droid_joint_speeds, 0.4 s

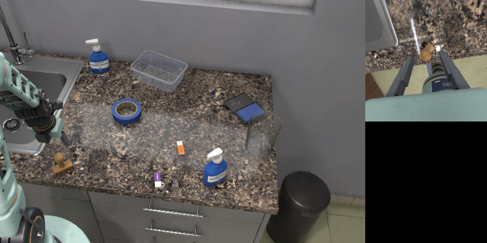R joints -8 9 2 141 -8 18 17, 398 55 127, 21 0 -98, 0 -100 0, 54. Torso joints 262. Camera -277 -407 1049, 66 6 -75, 12 -99 2

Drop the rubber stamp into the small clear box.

[-0.17, 0.08, -0.14, 0.09, -0.18, -0.22, 0.22, 0.33, 0.000]
